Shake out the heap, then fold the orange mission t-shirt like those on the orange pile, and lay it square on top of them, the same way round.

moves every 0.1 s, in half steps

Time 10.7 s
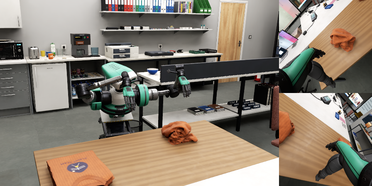C515 R485645694500600501529501404096t515488623i521606624m504606625r487607622l472604602e397625719 L583640767500600499471501596096t515512623i521394624m504394625r487393622l472396602e576656845

hold
R490498493500502500500
R475498478500506500500
R461496466500508500500
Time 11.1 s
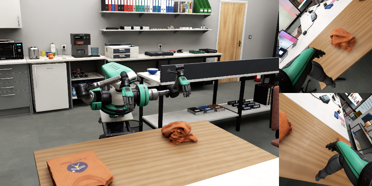C515 R482645691500600501526501404096t515488623i521606624m504606625r487607622l472604602e396625719 L583640767500600499471501596096t515512623i521394624m504394625r487393622l472396602e576656845

R453496460500510500500
R449494456500512500500
R442494450500514500500 L499498502
R438494446500514500500
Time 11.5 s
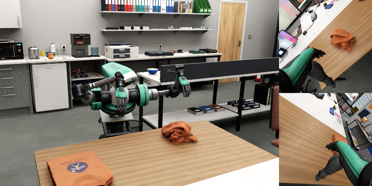C515 R472644682500600501518501402096t515488623i521606624m504606625r487607622l472604602e389627720 L583640767500600499471501596096t515512623i521394624m504394625r487393622l472396602e576656845

R433494443500514500500
R430494439498516499500
R425494437498516499500
R422494433500518500500
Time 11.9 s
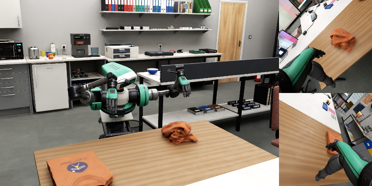C515 R457643669500600501507501400096t515488623i521606624m504606625r487607622l472604602e382629720 L583640767500600499471501596096t515512623i521394624m504394625r487393622l472396602e576656845

R421492430500518500500
R421492430499518502500
R419492429497518501500
R418492428498518499500
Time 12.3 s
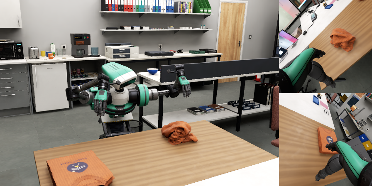C515 R441642654500600501495501400096t515488623i521606624m504606625r487607622l472604602e378630721 L583640767500600499471501596096t515512623i521394624m504394625r487393622l472396602e576656845

R418492428498518499500
R420492432500518500500
R422492433499518502500
R426492435497518501500
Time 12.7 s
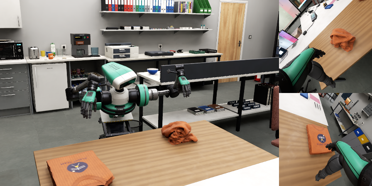C515 R424641640500600501482501402096t515488623i521606624m504606625r487607622l472604602e378631721 L583640767500600499471501596096t515512623i521394624m504394625r487393622l472396602e576656845

R429492437497516501500
R434494441498516499500
R436494445498514499500
R441494449497514501500
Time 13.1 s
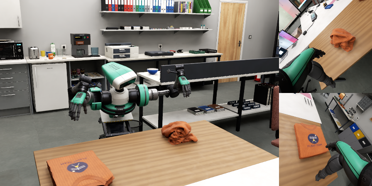C515 R411640629501600501472501404096t515488623i521606624m504606625r487607622l472604602e382630720 L583640767500600499471501596096t515512623i521394624m504394625r487393622l472396602e576656845

R448494453499512502500
R454492458499512502500
R461494462497510501500
R471494474497506501500
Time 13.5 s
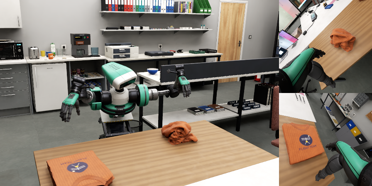C515 R402639620500600500465500406096t515488623i521606624m504606625r487607622l472604602e393627719 L583640767500600499471501596096t515512623i521394624m504394625r487393622l472396602e576656845

R486498488
hold
hold
hold
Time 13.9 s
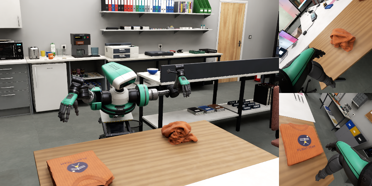C515 R401639620500600500464500407096t515488623i521606624m504606625r487607622l472604602e396627719 L583640767500600499471501596096t515512623i521394624m504394625r487393622l472396602e576656845

R505498507500498500500 L496506491500506500500t500497501i500503501m500503500r500503500l500502501
R512496515500494500500 L494514481500514500500t500492501i500508501m500509500r500509500l500506503
R517496524500490500500 L489520474500520500500t500488501i500511501m500512500r500512500l500508504
R519496528500488500500 L489522469500522500500t500488500i500512500m500512500r500512500
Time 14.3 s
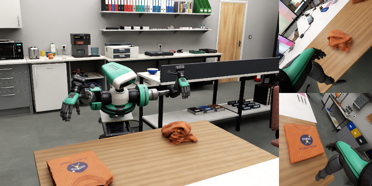C515 R403639623499600500469500405096t515488623i521606624m504606625r487607622l472604602e390628719 L582643763500600499481501598082t515502625i521405626m504404625r488404622l472403606e576656845

R520496531501486498500 L486526466500524500500t500497500i500501500m500501500r500506500l501505502
R524496532501484498500 L487528464500526500500t500485501i500507501m500505500r500505500l501506503
R525496535500484500500 L484532460500530500500t500496500i500504500m500505500
R526496538500482500500 L483532458500532500500i500502499m500505500
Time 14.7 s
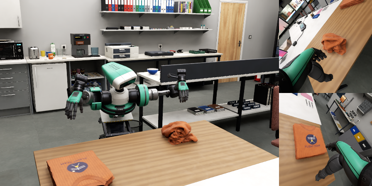C515 R408638629499600499479499402096t515488623i521606624m504606625r487607622l472604602e381630721 L579649755500600500501500600065t515492625i521412626m504411625r488411622l473409608e577656843

R529494540500482500500 L483534455497534501500i500497499m500501500r500501500
R531494541501480498500 L484536453497534501500i500501500m500501500
R530494542501480498500e471500512 L482538452500536500500i500502500
R530496542502480501500 L480538451500536500500
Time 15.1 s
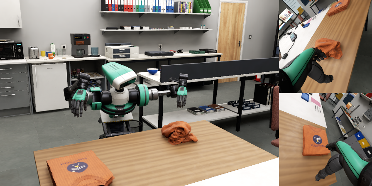C515 R414637637500600499493499400096t515488623i521606624m504606625r487607622l472604602e374631723 L575656746500600500525500597067t515494624i521412625m504412625r488411622l473410609e578655838

R530494542502480501500 L480536451500536500500
R532494543500480500500 L483538451500536500500
R530494542501480498500 L483538451500536500500
R528494541501482498500 L482536452500534500500
